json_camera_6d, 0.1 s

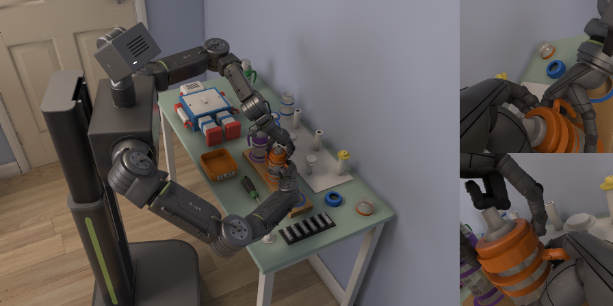R 167 49 1547, -54 -18 82, 81 -39 44, 56, tips 13 6 104, 18 75 105, 3 74 105, -11 74 102, -23 72 93. L 169 4 1504, -2 74 67, -99 -12 11, 52, tips 8 -5 104, 21 -69 105, 5 -70 105, -8 -36 47, -19 -35 42. Base. Camera 1147, 0 -74 -67
{"right": {"position": [0.167, 0.049, 1.547], "rotation": [-0.247, -0.902, -0.354, 0.806, -0.394, 0.442], "gripper": 0.056, "thumb": [0.013, 0.006, 0.104], "index": [0.018, 0.075, 0.105], "middle": [0.003, 0.074, 0.105], "ring": [-0.011, 0.074, 0.102], "little": [-0.023, 0.072, 0.093]}, "left": {"position": [0.169, 0.004, 1.504], "rotation": [-0.158, 0.660, -0.734, -0.987, -0.117, 0.107], "gripper": 0.052, "thumb": [0.008, -0.005, 0.104], "index": [0.021, -0.069, 0.105], "middle": [0.005, -0.070, 0.105], "ring": [-0.008, -0.036, 0.047], "little": [-0.019, -0.035, 0.042]}, "base": [0.000, 0.000, 0.000]}

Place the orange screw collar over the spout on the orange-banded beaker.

{"right": {"position": [0.167, 0.049, 1.547], "rotation": [-0.247, -0.903, -0.353, 0.806, -0.393, 0.442], "gripper": 0.052, "thumb": [0.012, 0.006, 0.104], "index": [0.018, 0.070, 0.105], "middle": [0.003, 0.074, 0.104], "ring": [-0.011, 0.069, 0.102], "little": [-0.023, 0.071, 0.092]}, "left": {"position": [0.168, 0.007, 1.504], "rotation": [0.252, 0.646, -0.720, -0.968, 0.155, -0.200], "gripper": 0.037, "thumb": [0.017, -0.034, 0.100], "index": [0.018, -0.053, 0.103], "middle": [0.005, -0.055, 0.102], "ring": [-0.008, -0.037, 0.047], "little": [-0.019, -0.035, 0.042]}, "base": [0.000, 0.000, 0.001]}
